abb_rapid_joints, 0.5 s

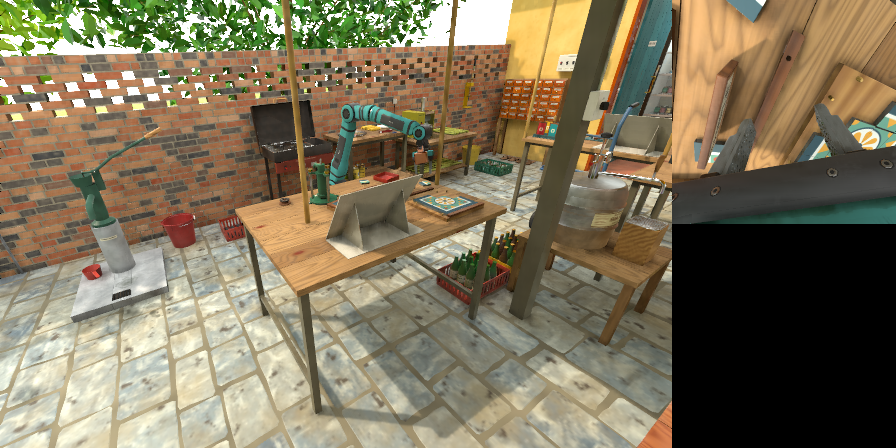R joints 83 14 89 -4 69 68, 134 -764 126, -5 -16 -99, 50 -86 11, 68. Base. Camera -1317 -1858 697, 52 72 -45, 79 -61 -5
MoveAbsJ [83.5,13.8,88.9,-3.8,68.6,67.9], vmax, fine, tool0;
g_MoveTo 68.1;
Set_base [0.0,0.0,0.0];

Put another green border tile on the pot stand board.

MoveAbsJ [72.4,8.5,100.5,-13.5,58.9,51.5], vmax, fine, tool0;
Set_base [0.1,0.0,0.0];
